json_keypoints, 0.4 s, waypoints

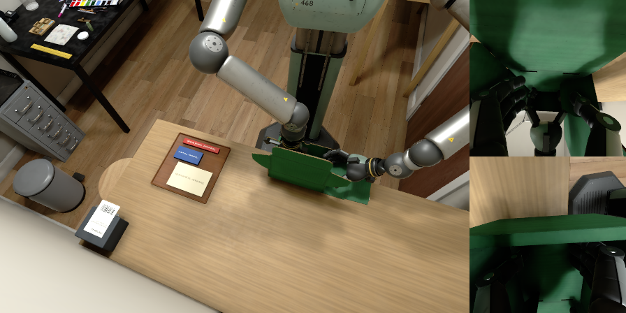R 435 -15 840, 0 0 -100, -100 6 0, 67, tips 0 -40 144, 23 43 146, 0 44 146, -23 44 146. L 442 127 866, -6 -76 -65, 100 -9 1, 71, tips 0 45 145, 23 -44 147, 0 -44 147, -23 -44 147. Base. Camera 914 12 1774, -43 -22 -88, -29 95 -9
{"right": {"points": [435.1, -14.7, 959.7, 478.0, -17.3, 839.5, 391.2, -12.0, 839.9], "thumb": [0.0, -40.4, 144.4], "index": [23.0, 42.7, 145.9], "middle": [0.0, 44.3, 145.9], "ring": [-23.0, 44.2, 145.9]}, "left": {"points": [449.4, 218.0, 943.4, 487.2, 122.7, 866.1, 396.4, 131.2, 865.1], "thumb": [0.0, 44.9, 145.0], "index": [23.0, -44.0, 146.5], "middle": [0.0, -44.0, 146.6], "ring": [-23.0, -44.2, 146.7]}, "base": [0.0, 0.0, 0.000]}

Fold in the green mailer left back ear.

{"right": {"points": [435.0, -17.9, 951.3, 482.6, -21.7, 831.2, 386.8, -15.8, 831.4], "thumb": [0.0, -47.4, 145.4], "index": [23.0, 46.8, 146.9], "middle": [0.0, 46.3, 146.9], "ring": [-23.0, 46.2, 147.0]}, "left": {"points": [439.6, 170.2, 958.4, 498.1, 97.1, 870.3, 407.6, 82.8, 869.8], "thumb": [0.0, 45.3, 145.1], "index": [23.0, -43.4, 147.1], "middle": [0.0, -43.3, 147.0], "ring": [-23.0, -43.4, 147.0]}, "base": [0.0, 0.1, 0.000]}
